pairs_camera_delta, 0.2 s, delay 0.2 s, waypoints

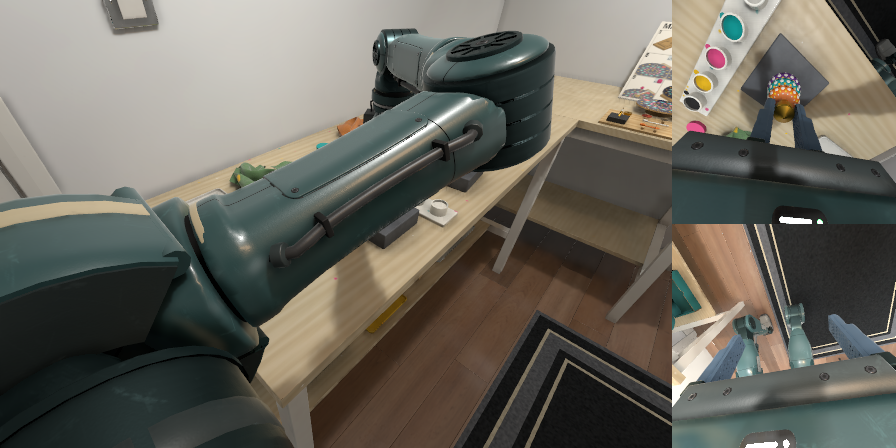R 305 239 228, 0 78 63, 68 46 -57, 110. L 95 -103 629, 0 77 63, -29 61 -74, 25. Base. Head 47 39. Camera 450, 0 -78 -63

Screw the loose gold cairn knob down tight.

R: position x=+0 y=+0 z=-1 | L: position x=+0 y=+0 z=+0 rotation rx=-0.3 ry=+40.2 rz=+32.9 grip=-24 | base forward=+0 left=+0 turn_left=+0.0 | head pan=-0.1 tilt=+0.0
